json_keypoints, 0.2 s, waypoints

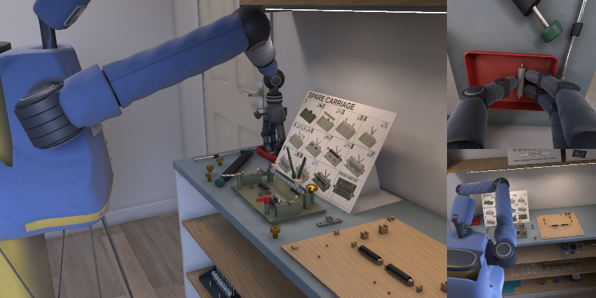R 764 280 28, 0 1 -100, -25 97 1, 15, tips 0 -20 177, 15 18 179, -15 17 179. Base. Camera 323 -1454 597, 13 94 -30, 99 -15 -5
{"arm": {"points": [764.2, 279.0, 148.0, 768.2, 262.9, 27.9, 759.7, 296.4, 28.1], "thumb": [0.0, -19.7, 177.1], "index": [15.2, 17.5, 178.6], "middle": [-15.2, 17.3, 178.5]}, "base": [0.0, 0.0, 0.000]}

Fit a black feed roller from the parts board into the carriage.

{"arm": {"points": [756.9, 272.8, 201.3, 762.2, 256.2, 81.3, 753.3, 289.8, 81.3], "thumb": [0.0, -19.3, 177.0], "index": [15.2, 18.1, 178.1], "middle": [-15.2, 16.5, 178.5]}, "base": [0.1, 0.8, 0.000]}
